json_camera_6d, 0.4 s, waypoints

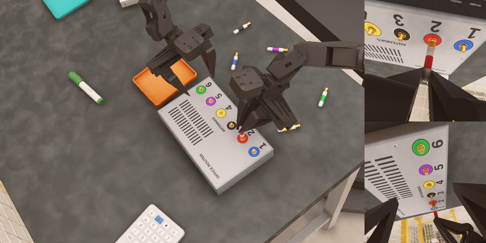R 37 -84 963, 47 73 49, 79 -60 13, 66. L 121 12 909, -49 66 57, 44 75 -50, 7. Camera 916, -18 -46 -87
{"right": {"position": [0.037, -0.084, 0.963], "rotation": [-0.395, -0.326, 0.859, 0.787, -0.602, 0.133], "gripper": 0.066}, "left": {"position": [0.121, 0.012, 0.909], "rotation": [0.754, -0.007, 0.656, 0.440, 0.748, -0.498], "gripper": 0.007}}

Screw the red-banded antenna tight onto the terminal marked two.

{"right": {"position": [0.037, -0.084, 0.963], "rotation": [-0.395, -0.326, 0.859, 0.788, -0.602, 0.134], "gripper": 0.065}, "left": {"position": [0.121, 0.012, 0.909], "rotation": [0.826, 0.328, 0.459, -0.089, 0.879, -0.468], "gripper": 0.003}}
